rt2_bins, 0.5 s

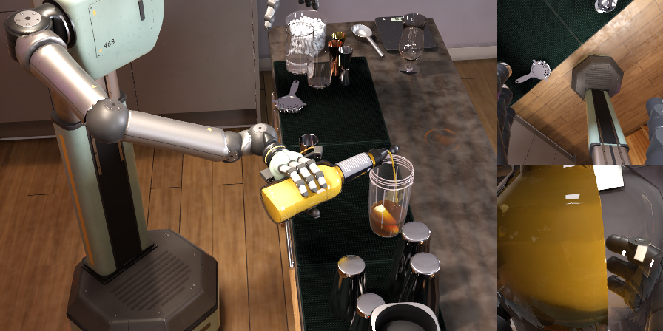R 855 -100 238, 94 -34 -1, -2 -8 100, 55, tips 0 -40 144, 23 33 145, 0 33 145, -23 33 145. L 516 222 430, 0 0 -100, 0 -100 0, 126, tips 0 76 145, 23 -74 147, 0 -74 147, -23 -74 147. Camera 1605 -1044 1323, -54 55 -64, 73 68 -4

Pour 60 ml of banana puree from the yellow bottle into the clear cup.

0 128 129 127 194 105 124 173 128 128 128 128 128 128 128 128 128 128 128 128 128 128 128 128 128 128 0 128 128 128 128 128 128 128 128 128 128 128 128
